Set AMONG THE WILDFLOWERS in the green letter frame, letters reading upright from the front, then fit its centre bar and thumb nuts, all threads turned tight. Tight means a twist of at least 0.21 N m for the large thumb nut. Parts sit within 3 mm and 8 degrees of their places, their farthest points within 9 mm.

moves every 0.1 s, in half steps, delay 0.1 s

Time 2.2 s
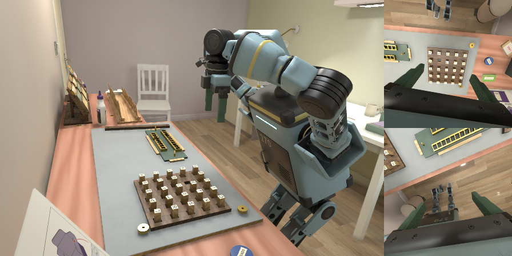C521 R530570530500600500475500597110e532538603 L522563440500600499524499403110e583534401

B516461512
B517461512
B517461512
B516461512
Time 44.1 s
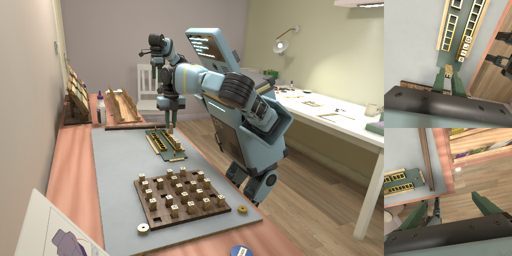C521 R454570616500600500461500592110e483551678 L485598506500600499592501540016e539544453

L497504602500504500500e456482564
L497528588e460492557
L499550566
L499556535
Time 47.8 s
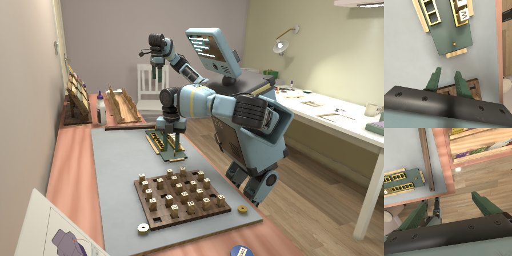C521 R454570616500600500461500592110e483551678 L487614479500600500598500481033e550558438

L507502394499540501500e548520475
L507502394499538501500
L506500393499538499500
L506502393499540499500
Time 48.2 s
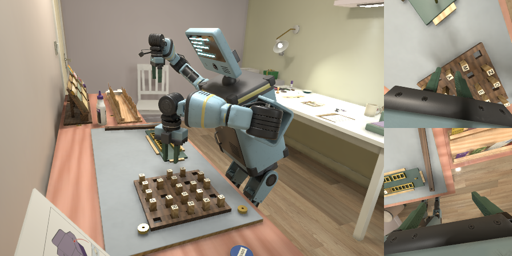C521 R454570617500600500461500592110e483551678 L489615456500600500589500454033e560564432

L506502393499540501500
L507500391499538501500e521508493
L508502393499538501500
L507504397497540500500
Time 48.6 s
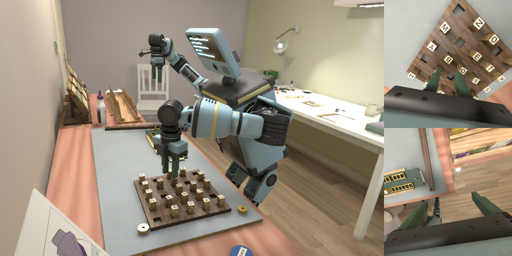C521 R454570616500600500461500592110e483551678 L490615432500600500572500430033e566568429

L506506404497538500500
L504512428499530499500
L501514453499520499500
L500508480499510501500
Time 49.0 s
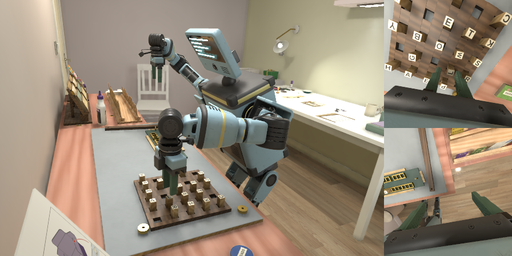C521 R454570616500600500461500592110e483551678 L492617413501600500552499415033e566570428

L500502494499504501500
hold
hold
L499518501
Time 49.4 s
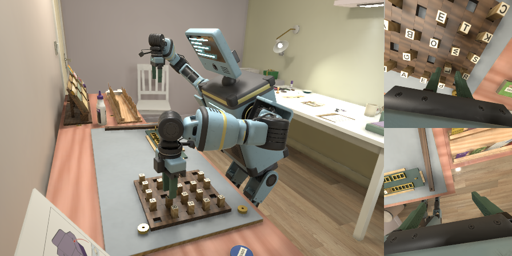C521 R454570617500600500461500592110e483551678 L492618412500600499550499413033e566571428

L499534501
L499534499
L500524500
L500514500
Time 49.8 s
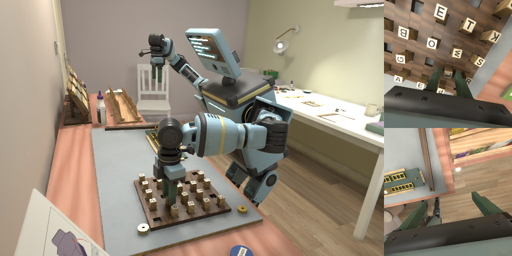C521 R454570616500600500461500592110e483551678 L491623412500600499550499413033e566573428

hold
hold
L500500500500500500467
hold
hold
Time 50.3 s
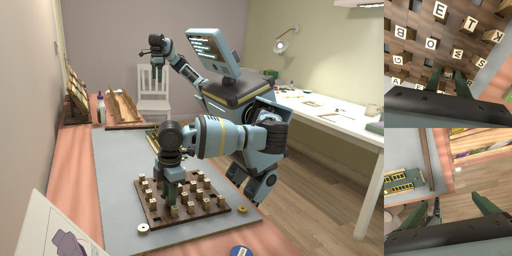C521 R454570616500600500461500592110e483551678 L491625412500600499550499413033e566574428

hold
L500496500
L499480501
L500458503e496480507
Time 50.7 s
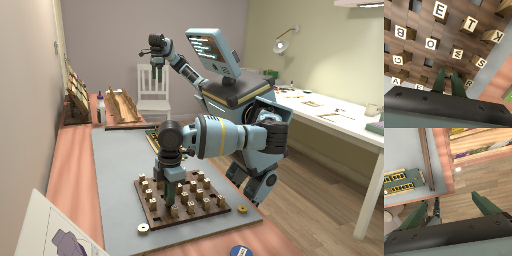C521 R454570616500600500461500592110e483551678 L491624412500600499550499413016e566574428

L499430507500498500500e494466508
L499412516500494500500
L497414542500488500500
L496432569501482499500
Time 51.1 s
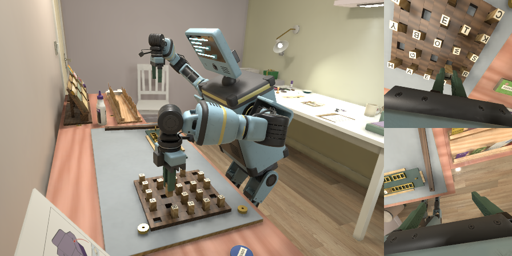C521 R454570616500600500461500592110e483551678 L491611413500600499552499414016e565568429

L493458592501476499500
L492484605501472499500
L490496609500466500500e492480508
L490496609501462501500
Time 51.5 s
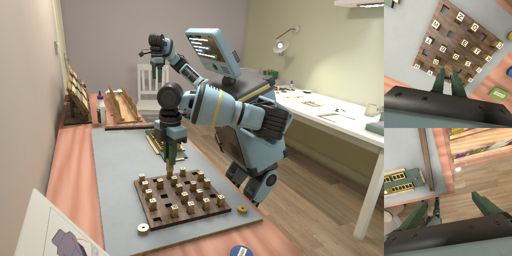C521 R454570617500600500461500592110e483551678 L490601432501600499566499424016e564563431

L492496610503460500500
L492498610503460500500
L490496609501462501500e470472521
L492496607501462499500
